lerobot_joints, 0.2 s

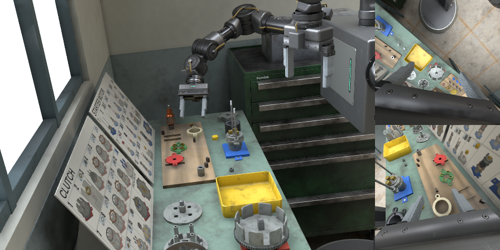R joints 104 53 -120 97 -25 28 -109, 582 -245 895, 18 72 -67, 97 -24 0, 69. L joints 162 41 -113 130 -78 58 -157, 320 270 1160, 0 0 -100, -47 88 0, 110. Torso joints 636. Base. Camera 637 1266 1490, -2 -92 -39, -99 6 -10
{"right_j1.pos": 103.6, "right_j2.pos": 53.3, "right_j3.pos": -120.1, "right_j4.pos": 97.2, "right_j5.pos": -25.0, "right_j6.pos": 28.2, "right_j7.pos": -109.1, "right_grip.pos": 63, "left_j1.pos": 162.4, "left_j2.pos": 40.7, "left_j3.pos": -112.7, "left_j4.pos": 129.8, "left_j5.pos": -77.5, "left_j6.pos": 58.0, "left_j7.pos": -157.3, "left_grip.pos": 100, "t1.pos": 636.4, "forward.pos": 0.0, "left.pos": 0.0, "turn_left.pos": 0.0}

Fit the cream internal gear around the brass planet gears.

{"right_j1.pos": 100.9, "right_j2.pos": 50.4, "right_j3.pos": -122.9, "right_j4.pos": 88.0, "right_j5.pos": -24.0, "right_j6.pos": 41.1, "right_j7.pos": -120.7, "right_grip.pos": 63, "left_j1.pos": 162.4, "left_j2.pos": 40.7, "left_j3.pos": -112.7, "left_j4.pos": 129.8, "left_j5.pos": -77.5, "left_j6.pos": 58.1, "left_j7.pos": -157.3, "left_grip.pos": 100, "t1.pos": 636.4, "forward.pos": 0.1, "left.pos": 0.0, "turn_left.pos": 0.0}
